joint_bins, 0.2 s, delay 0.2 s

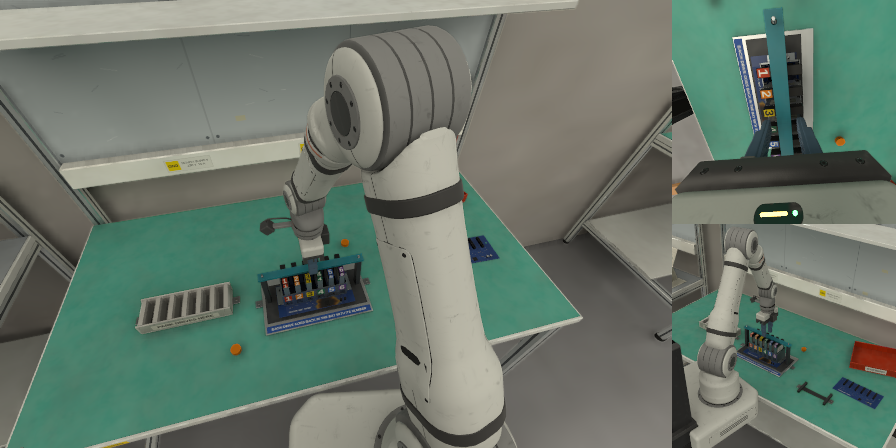R joints -24 26 120 0 33 -77, 466 183 145, 0 0 -100, 98 19 0, 36. Torso joints 564. Base. Camera 3 146 775, 68 -4 -73, -5 -100 0

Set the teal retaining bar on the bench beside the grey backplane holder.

128 129 128 128 127 128 83 128 128 128 128
